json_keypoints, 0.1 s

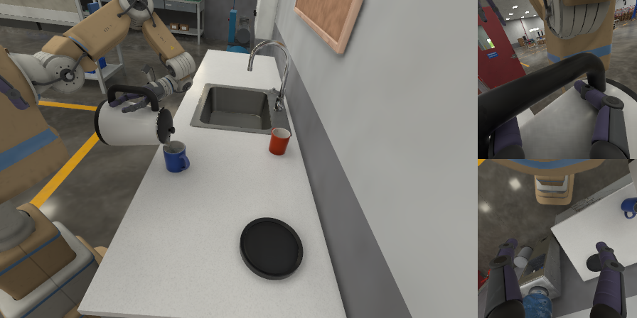R 279 56 1333, 0 0 -100, 0 100 0, 126, tips 0 -74 146, 0 74 147. L 102 382 1164, -11 -99 -11, -97 13 -19, 63, tips 0 36 146, 0 -44 147. Camera 730 37 1527, -37 67 -64, 83 56 10
{"right": {"points": [278.8, 56.4, 1453.3, 278.6, -17.0, 1333.5, 278.6, 129.1, 1333.2], "thumb": [0.0, -74.4, 146.1], "index": [0.0, 73.6, 146.7]}, "left": {"points": [115.1, 500.1, 1177.6, 61.7, 387.0, 1155.9, 142.6, 376.3, 1171.9], "thumb": [0.0, 35.9, 145.6], "index": [0.0, -43.9, 146.7]}}

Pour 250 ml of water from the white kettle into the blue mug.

{"right": {"points": [278.6, 56.0, 1453.4, 278.5, -17.2, 1333.5, 278.5, 128.9, 1333.3]}, "left": {"points": [114.5, 500.1, 1181.1, 35.1, 390.5, 1152.9, 168.9, 373.0, 1178.5], "thumb": [0.0, 77.4, 139.4], "index": [0.0, -57.4, 143.6]}}
